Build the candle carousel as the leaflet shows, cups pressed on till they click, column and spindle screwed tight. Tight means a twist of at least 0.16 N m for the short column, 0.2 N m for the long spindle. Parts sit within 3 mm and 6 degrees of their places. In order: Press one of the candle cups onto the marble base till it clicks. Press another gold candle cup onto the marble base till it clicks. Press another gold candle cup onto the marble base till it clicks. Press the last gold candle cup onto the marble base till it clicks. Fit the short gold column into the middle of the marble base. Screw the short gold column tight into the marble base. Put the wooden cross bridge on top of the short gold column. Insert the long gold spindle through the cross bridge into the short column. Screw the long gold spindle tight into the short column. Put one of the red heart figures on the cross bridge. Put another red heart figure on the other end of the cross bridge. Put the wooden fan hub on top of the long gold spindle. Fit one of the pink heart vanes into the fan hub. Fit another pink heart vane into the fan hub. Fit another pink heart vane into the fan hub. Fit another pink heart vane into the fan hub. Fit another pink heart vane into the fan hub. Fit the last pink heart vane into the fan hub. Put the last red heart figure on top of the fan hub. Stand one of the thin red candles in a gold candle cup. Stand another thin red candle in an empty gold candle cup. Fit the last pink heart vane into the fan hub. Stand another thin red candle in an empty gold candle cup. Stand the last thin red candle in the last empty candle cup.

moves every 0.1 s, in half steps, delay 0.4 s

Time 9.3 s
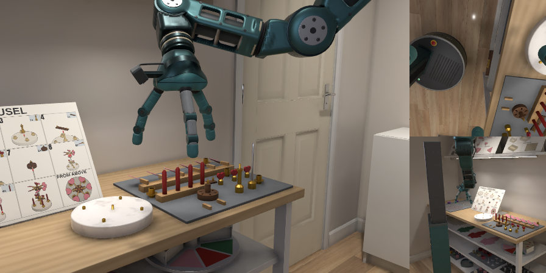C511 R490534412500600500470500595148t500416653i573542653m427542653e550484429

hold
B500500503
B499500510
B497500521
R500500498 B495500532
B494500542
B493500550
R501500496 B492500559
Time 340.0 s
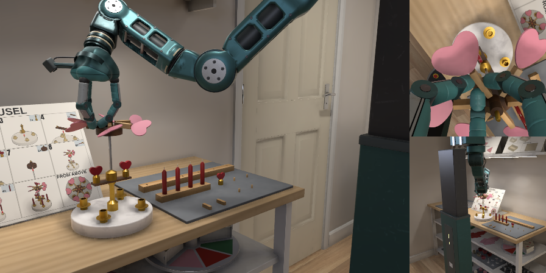C511 R441530446495600504531498595012t500485652i515508652m491505651e507503452

Ri499499499m493504503
R502500502t500503499i494497498m500500501
R504480503t500507497i491495495m504497498
R505456507498504502500t500509497i490494495m507496497
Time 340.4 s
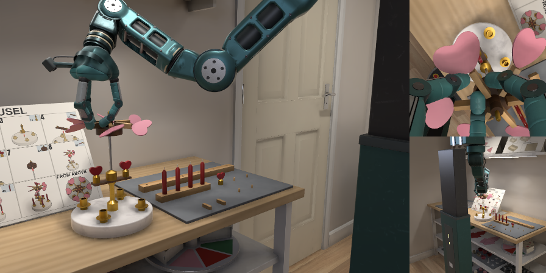C511 R441530446495600504531498595018t500480652i516509652m488507650e507502452

R518436519489522505500
R538434533483540508500
R563460557481548506500i494496497m503499499
R581492575484548502500t500499501i497498500m500500501
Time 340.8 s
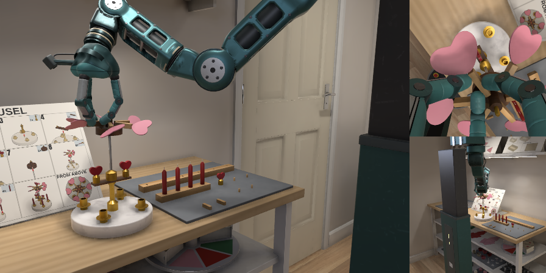C511 R441528446496600504531498595012t500484650i512507651m488507650e507502452

R590518585488544498500t500497501i499499500m498501501
R590534585492538497500t500496502i500500501m497502502
R588546582495532495500i501501500m497502501
R586552580497528496500t500496502i506503502m494503502
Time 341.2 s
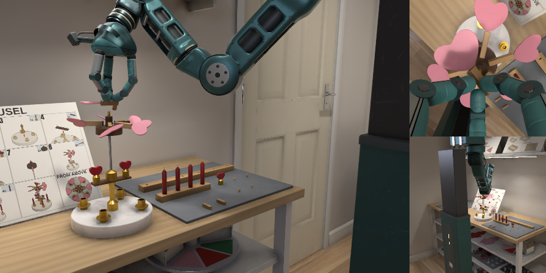C511 R451517455491599494556510582006t500488649i510506650m491505649e511505458

R584558580501524496500
R582562582503520496500
R582566582505516495500
R580568579507514493500
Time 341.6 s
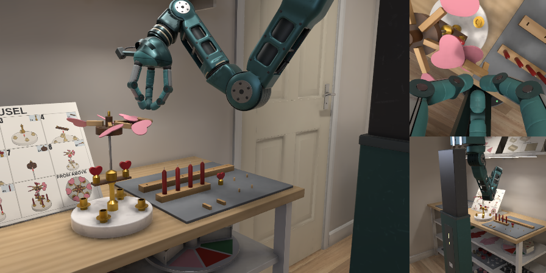C511 R467523471490599491574513566010t500485651i510506651m489507651e527514465

R580572579507512493500
R578574577507512493500
R577578575507512493500
R573582570505510493500
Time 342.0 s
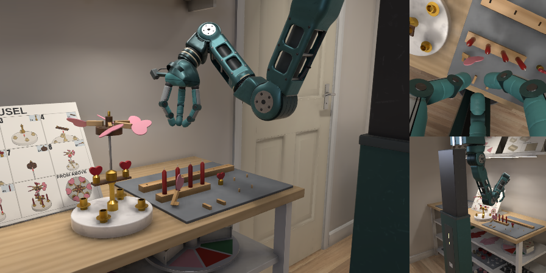C511 R486538490491599494584511553019t500482653i515509652m484509652e543520465

R566586561505506493500
R556588552505504495500
R540578536503504494500
R525562522
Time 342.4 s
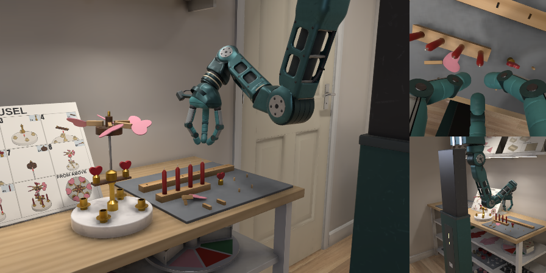C511 R503554506495600498589505545020t500482653i516509652m484509652e552523464

R513536510
hold
R498500500
hold
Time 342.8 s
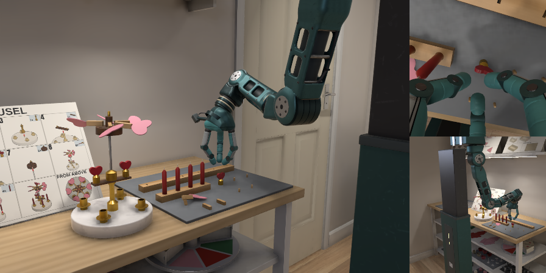C511 R513571516499600499591501542020t500482653i516509652m484509652e556523464

Rt500497500i503502500m498501500
Rt500493500i506504500m494504500
R500500500
hold
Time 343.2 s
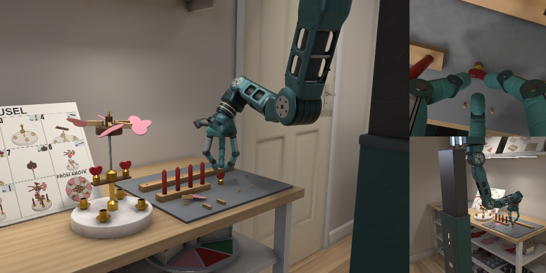C511 R514574517500600500591500542020t500482653i516509652m484509652e557523464

hold
hold
R500502500
R500514502500498500500
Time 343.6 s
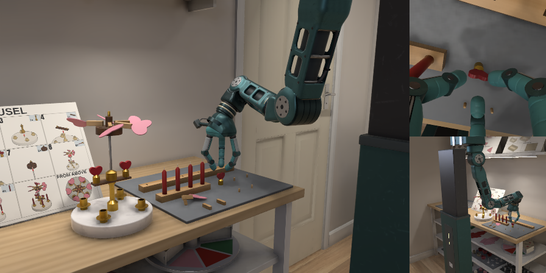C511 R514574517500600500591500542032t500475653i521512652m479512652e557523464

R498530502500496500500
R498540502
R500544502
R500538500
R500530500
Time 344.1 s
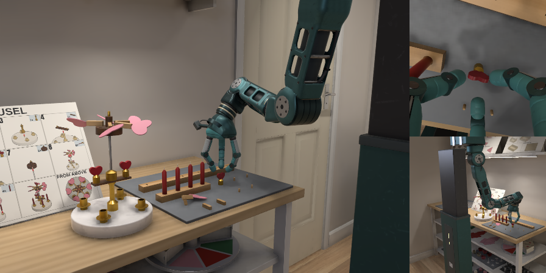C511 R514575517500600500590500543034t500475653i522512652m478513652e557523464

R500516500
hold
R500500500
hold
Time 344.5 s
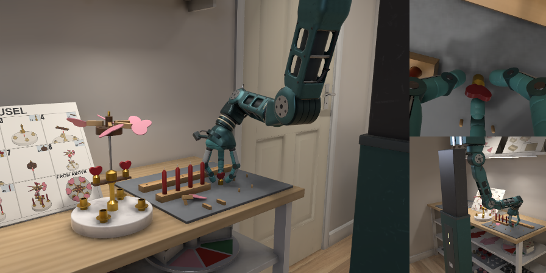C511 R514585517500600500590500544034t500475653i522512652m478513652e557523465

Rt500503500i498499500m502499500
Rt500505500i496498500m504498500
Rt500505500
Rt500505500i496498500m504498500
Rt500505500i496498500m504498500
Rt500505500i496498500m504498500
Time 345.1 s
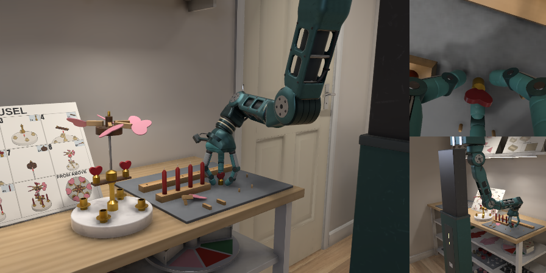C511 R514586517500600500590500544032t500476653i521512652m479512652e557523465

Rt500505500i496498500m504498500
Rt500505500i496497500m504498500
Rt500505500i496497500m504498500
Rt500501500i499500500m504498500
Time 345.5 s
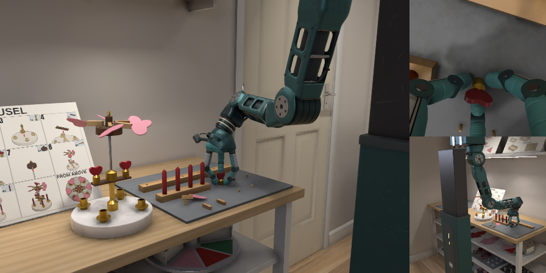C511 R514586517500600500590500544022t500482653i517510652m483510652e557523465

Rt500503498i496498498m504498498
Rt500507496i492495495m508496495
R500498500
R500488500
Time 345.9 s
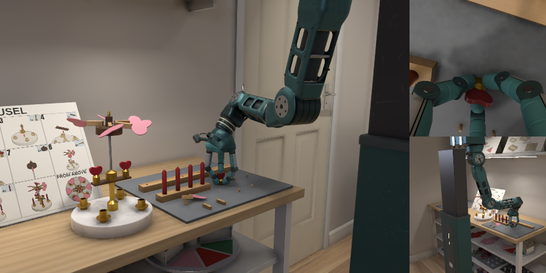C511 R514586517500600500590500544013t500487653i513508653m486508653e557523465

R500476500
R500468500
R500466500
R500478500
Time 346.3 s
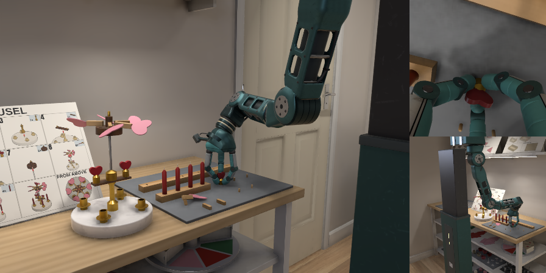C511 R514585517500600500590500544011t500488652i512507652m487507652e557523465

hold
hold
R488478500500512500500
R472454498500524498500
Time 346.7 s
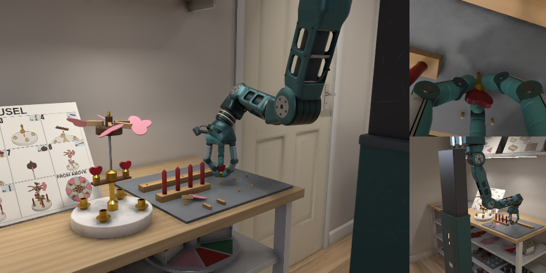C511 R514580517500600500590500544011t500488652i512507652m487507652e557523465

R453432490502530500500
R440418478502528502500
R430410462504516503500
R426408452i492495496m508495496
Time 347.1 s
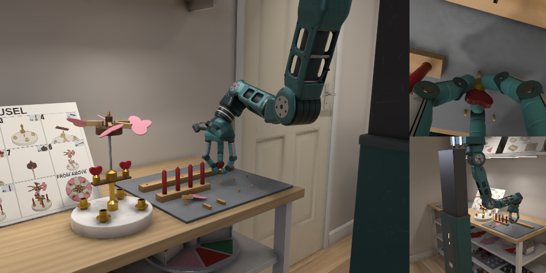C511 R512576517500600500592500539011t500488652i512507652m487507652e556523465

R423410443504496503500i493496496m507496496
R424414437506492503500i492495496m508495496
R424418431506490503500t500507496i491495495m509494495
R425420429504488503500t500508496i490494495m510494495
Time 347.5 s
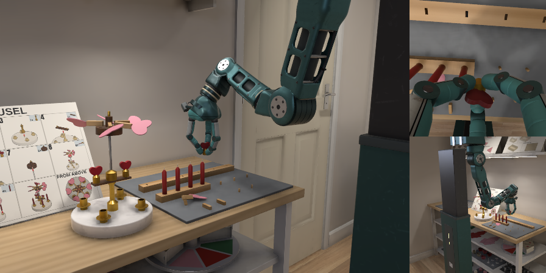C511 R499559512499600503597500524011t500488652i512507652m487507652e553523463

R423422427502486502500
R424424423500486502500t500505498i493496497m507496497
R424428421498486500500
R424434419496486499500m507496496
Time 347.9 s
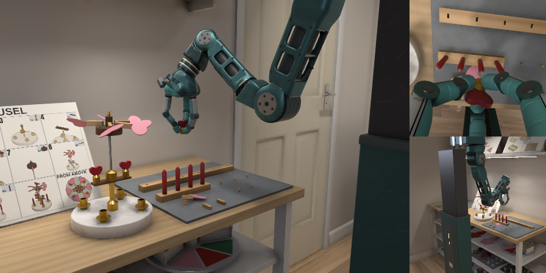C511 R485543500498600506596500528011t500488652i512507652m487507652e544521464

R425442413494486499500
R426450407494486499500
R428462408492486499500
R433476414492488499500
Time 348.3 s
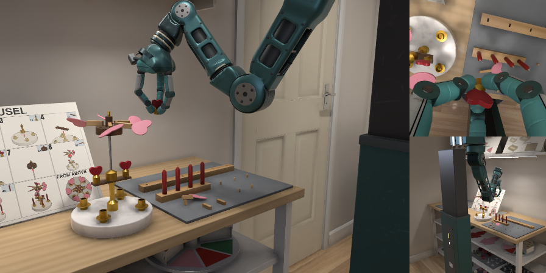C511 R467525482496600507592501539011t500488652i512507652m487508652e529516464

R447498430492490497500
R464514451494492497500t500507496i491495495m509495495
R483516476t500508496i490495494m510494494
R495506493t500507497i491495495m509495495
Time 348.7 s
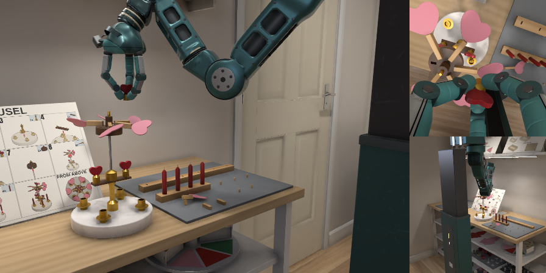C511 R452516462498600502588501548011t500488652i512507652m487508652e514507459

R502500500498500502500t500505498i493497497m507496497
hold
R500500502
R500502502502498502500
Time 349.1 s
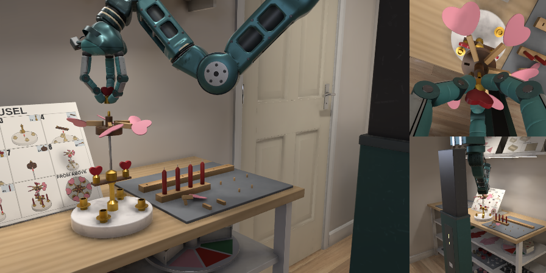C511 R446517453499600499586501552010t500488652i512507652m487507652e509504454

R502508500503490504500
R504516499503484508500
R504520501503488506500
R502520502
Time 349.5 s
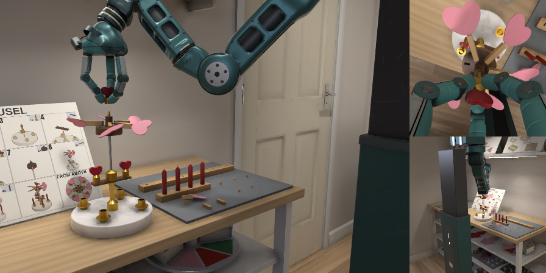C511 R446517453499600498585502552011t500488652i512507652m487508652e510504454

R500518500
R498514500
R500508500
hold
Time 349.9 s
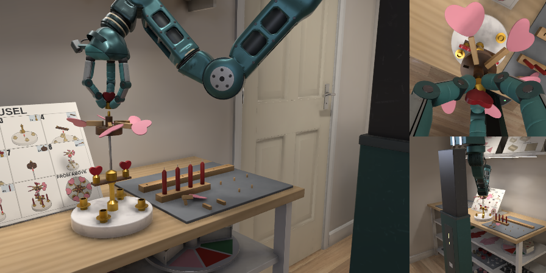C511 R446520453494600500581505559011t500488652i512507652m487508652e512507454

hold
hold
R500506500
R498512500i492497496m508495496
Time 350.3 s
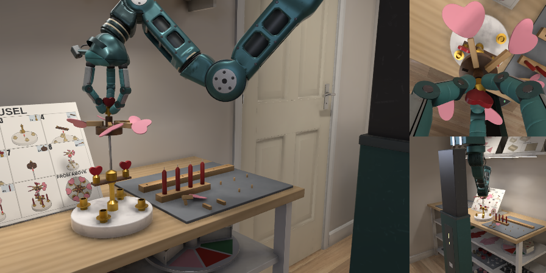C511 R446523453495600500581504559011t500488652i512507652m487508652e514508454

R500510500
hold
R500502500
Rt500507497i491496495m509494495
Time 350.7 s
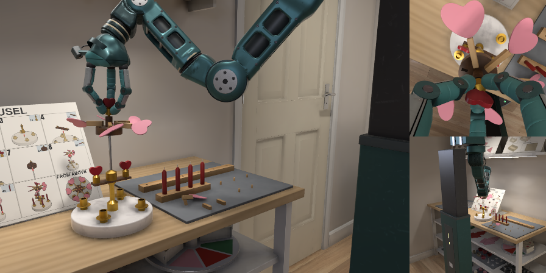C511 R446524453495600500581504559011t500488652i512507652m487508652e514508454

Ri490496495m510494495
Rt500508496i489495494m511493494
Ri490496495m511493494
R500502500i490496495m511493494
